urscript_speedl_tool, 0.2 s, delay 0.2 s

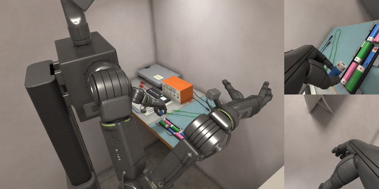R 234 303 488, 26 -13 96, 96 9 -25, 81, tips 13 -10 103, 18 89 104, 3 90 105, -11 90 102, -24 88 86. L 22 729 956, 17 98 13, -96 19 -21, 6, tips 12 -27 105, 13 -52 106, 6 -38 53, -9 -35 47, -18 -35 43. Base. Camera 805, -7 52 85, 99 12 0

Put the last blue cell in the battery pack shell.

speedl(in_tool([0.000, 0.002, -0.002, 0.00, 0.00, 0.00]), a=5) # right
rq_move(0) # right
set_thumb([0.000, 0.000, 0.000]) # right
set_index([0.000, 0.000, 0.000]) # right
set_middle([0.000, 0.000, 0.000]) # right
set_ring([0.000, 0.000, 0.000]) # right
set_little([0.000, 0.000, 0.000]) # right
speedl(in_tool([0.129, 0.000, 0.052, 0.07, -0.06, -0.59]), a=5) # left
rq_move(255) # left
set_thumb([0.000, 0.000, 0.000]) # left
set_index([0.000, 0.000, 0.000]) # left
set_middle([0.000, 0.000, 0.000]) # left
set_ring([0.000, 0.000, 0.000]) # left
set_little([0.000, 0.000, 0.000]) # left
set_base([0.000, 0.000, 0.00])
